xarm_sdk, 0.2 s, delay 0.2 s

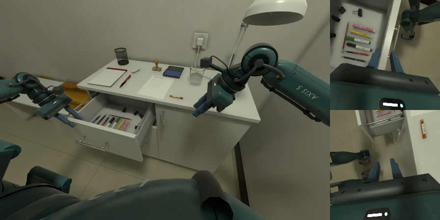R 428 2 312, 0 49 -87, 100 0 0, 30. L 331 507 188, 2 -50 -86, -100 -3 -1, 30. Camera 108 23 601, 69 20 -70, 28 -96 0
right.set_servo_cartesian([428.0, 1.8, 312.4, 180.0, -29.1, 90.1])
right.set_gripper_position(230)
left.set_servo_cartesian([331.4, 506.8, 188.4, -179.7, -30.2, -88.3])
left.set_gripper_position(232)

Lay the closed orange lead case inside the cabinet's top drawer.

right.set_servo_cartesian([427.9, 1.8, 312.3, 180.0, -29.1, 90.1])
left.set_servo_cartesian([331.6, 506.4, 210.6, -179.6, -30.2, -88.2])
